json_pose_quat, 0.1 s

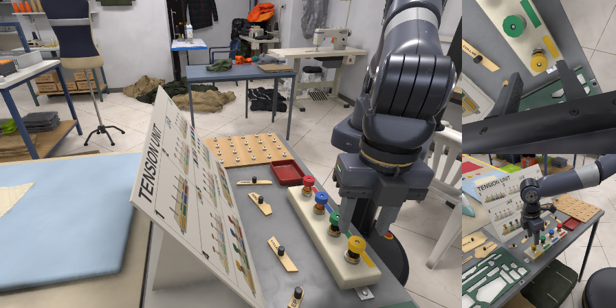R 663 143 113, -1 0 -100, -59 81 0, 48. Base. Camera 1023 185 419, -64 -58 -50, -66 75 -2
{"arm": {"position": [0.663, 0.143, 0.113], "rotation": [0.004, 0.309, -0.951, -0.001], "gripper": 0.048}, "base": [0.000, 0.000, 0.000]}

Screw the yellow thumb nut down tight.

{"arm": {"position": [0.664, 0.143, 0.144], "rotation": [0.004, 0.310, -0.951, -0.001], "gripper": 0.066}}
